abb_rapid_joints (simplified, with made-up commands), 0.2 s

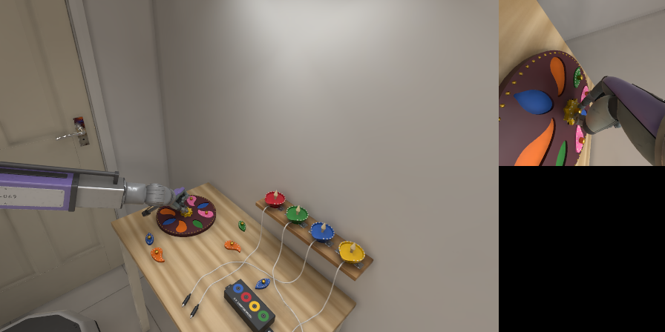R joints 19 73 108 49 -45 -121, 724 -126 41, 51 -26 -82, 45 89 0, 0, tips 15 39 121, 16 61 122, 7 32 70, -8 28 64, -17 31 56. Torso joints 690. Base. Camera 293 -934 825, 59 61 -53, 75 -66 8
MoveAbsJ [18.6,72.6,108.0,49.1,-44.7,-121.3], v10, fine, tool0;
g_MoveTo 0.0;
Set_thumb [15.0,39.0,121.4];
Set_index [15.9,61.3,122.0];
Set_middle [6.9,32.3,70.0];
Set_ring [-8.2,28.4,64.3];
Set_little [-17.3,31.2,56.4];
Set_torso [689.9];
Set_base [0.0,0.0,0.0];

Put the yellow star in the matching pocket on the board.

MoveAbsJ [18.6,72.5,107.6,48.8,-44.3,-121.1], v10, fine, tool0;
g_MoveTo 0.4;
Set_thumb [17.1,52.6,116.1];
Set_index [17.8,47.7,118.1];
Set_middle [6.9,32.2,69.7];
Set_ring [-7.8,28.4,63.6];
Set_little [-16.7,31.3,57.1];
